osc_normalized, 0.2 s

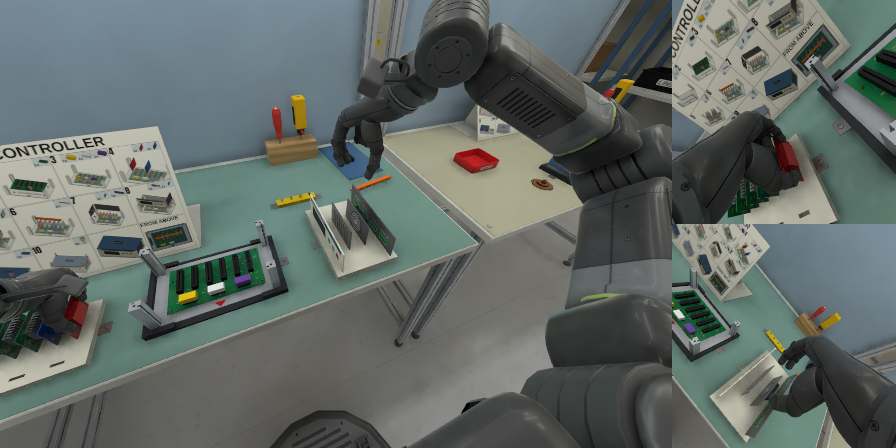R 442 -219 271, 0 0 -100, 94 34 0, 46, tips 15 16 124, 24 77 125, 6 78 125, -10 40 66, -21 40 60. L 479 336 52, 0 15 -99, -100 -1 0, 33, tips 15 -14 125, 15 -80 125, 6 -44 74, -10 -40 67, -21 -39 60. Base. Camera 98 -32 504, 65 -29 -70, -38 -92 2

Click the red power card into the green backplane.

[0.000, 0.000, 0.000, 0.000, 0.000, 0.000, 0.05, 0.000, 0.000, 0.000, 0.000, 0.000, 0.000, 0.000, 0.000, 0.000, 0.000, 0.000, 0.000, 0.000, 0.000, 0.000, 0.000, 0.000, 0.000, 0.000, 0.000, 0.000, 0.44, 0.000, -0.032, 0.000, 0.000, 0.025, 0.000, 0.000, 0.000, 0.000, 0.000, 0.000, 0.000, 0.000, 0.000, 0.000, 0.000, 0.000, 0.000]
